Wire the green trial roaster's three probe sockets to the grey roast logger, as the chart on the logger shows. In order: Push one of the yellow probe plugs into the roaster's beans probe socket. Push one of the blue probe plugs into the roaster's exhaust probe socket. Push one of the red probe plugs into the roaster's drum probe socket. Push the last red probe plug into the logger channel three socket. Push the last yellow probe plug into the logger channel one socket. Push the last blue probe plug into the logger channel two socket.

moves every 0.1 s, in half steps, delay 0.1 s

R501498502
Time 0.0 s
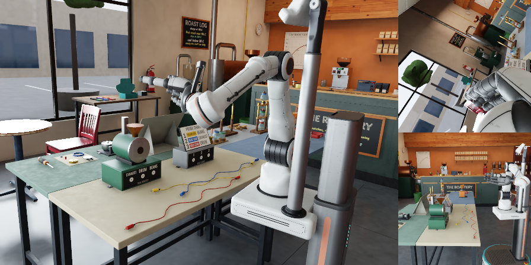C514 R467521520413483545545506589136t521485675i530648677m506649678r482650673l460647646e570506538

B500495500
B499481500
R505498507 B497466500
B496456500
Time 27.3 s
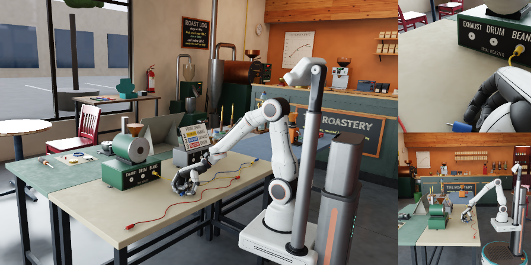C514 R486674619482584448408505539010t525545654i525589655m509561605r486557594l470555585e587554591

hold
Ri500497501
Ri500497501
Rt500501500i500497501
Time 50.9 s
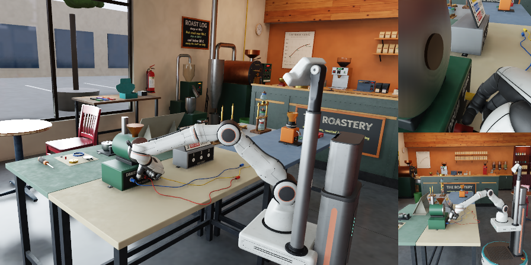C514 R433661645461585537569500573005t522549654i525586657m509564590r486561580l468559573e537580584

R552452498498510507500i499503500m500499510r500496506l502497508
R577464508498518505500m500500507r500497505
R598482518496524501500m500501505r500498504l501498504
R608492527496528499500r500500503l500500502
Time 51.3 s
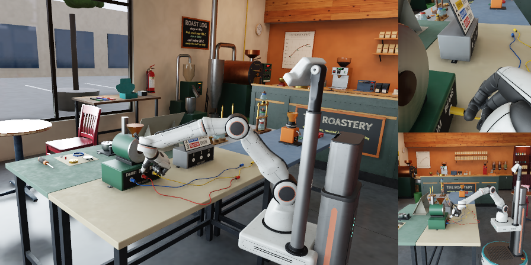C514 R446652645461583539575504566015t524541654i524593657m509562603r486556589l470556582e549569583

R608496527496528499500l500500502
R610500528496530499500r500501502
R610502528496532499500r500501502
R608502529497534499500r500501502
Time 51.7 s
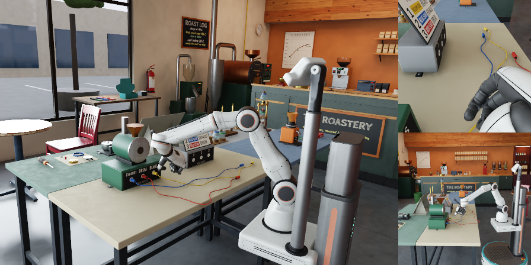C514 R469652651468584544587507549015t524541654i524593657m509562605r486556592l470556584e560562585

R608504529497536499500
R608504529497536499500
R606504529499536498500m500500501
R608506529499538498500
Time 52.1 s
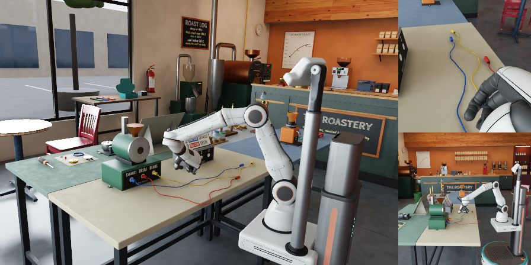C514 R493653658479585549596509526015t524541654i524593657m509562605r486557594l470556584e568559587

R606508528499538498500
R604512528499540498500
R605514530501540497500
R599516528501540496500
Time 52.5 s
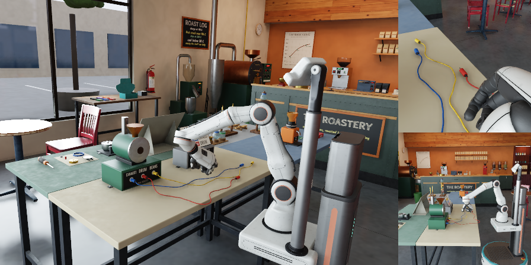C514 R516655664493585552600509498015t524541654i524593657m509562605r486557594l470556585e574557589

R597516527501542496500
R594518525501542496500
R590518525501540496500
R583520523501538496500
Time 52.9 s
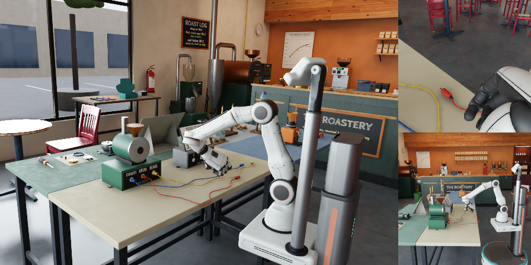C514 R537658670510585552595507470015t524541654i524593657m509562605r486557594l470556585e575557594

R572518523501534496500
R559514517501528496500
R545508511501522497500
R524504506499512498500
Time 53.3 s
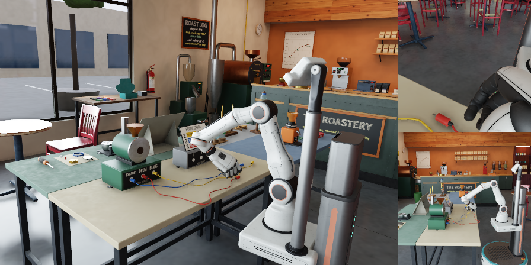C514 R551662674523584549587506450015t524541654i524593657m509562605r486557594l470556585e575558598

R507500502499504498500
R500500500
hold
hold
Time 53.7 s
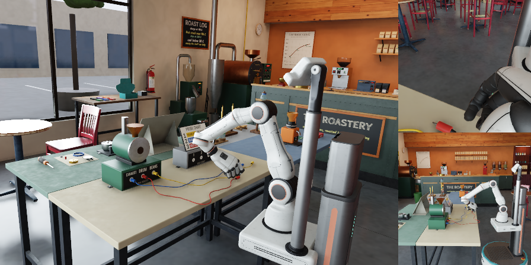C514 R554662674526584548584505446015t524541654i524593657m509562605r486557594l470556585e575559600

R502498499
R508502504t500502500i500498499
R515510512500502500500t501509497i502491496m500500497r500500497l501500498
R526518518500504500500t500502499i500498499m499500500r499500500l501500500
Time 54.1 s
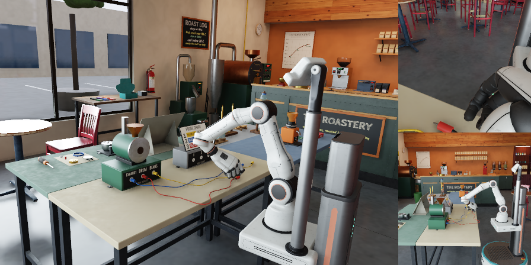C514 R555663675526584548584505446013t524542654i525591656m509562605r486557594l470556584e575559600

R534526524501506502500t501508497i501492497m500500498r500500498l500500498
R535532526501506502500t500497502i499503502m500500502r500500502l500500501
R526538520
R517534511
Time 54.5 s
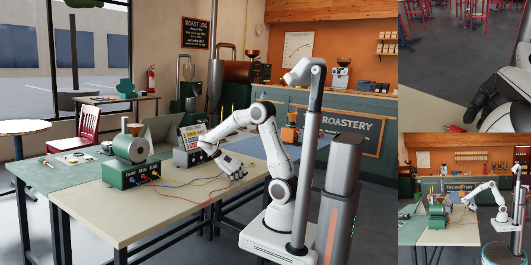C514 R562669680528584547581505442007t525546653i525587655m509562605r486557593l470556584e575560604

R508526505
R503516501
hold
R500506500i499501502
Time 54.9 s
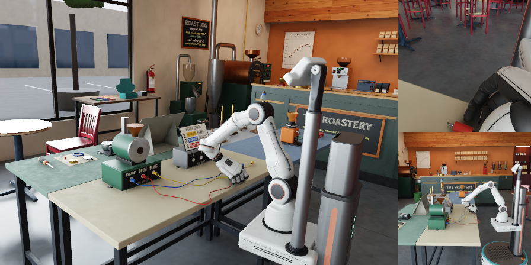C514 R563674681528584546581505442011t525543655i525589655m509562606r486557594l470556584e573562607

hold
Ri499502503
Rt500506500i500498502
Ri500497502
Ri500497501
Rt500502500i500497501
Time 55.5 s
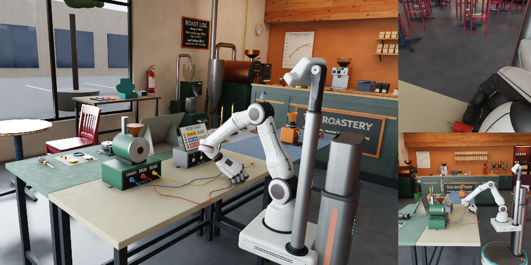C514 R563674681528584546581505442005t525548655i526587655m509562606r486557594l470556584e573562606

Rt500502500i500497501
Rt500502500i500497501
Rt499498500i499501501
Rt500501499i500499500m500500498r500500498l500500499
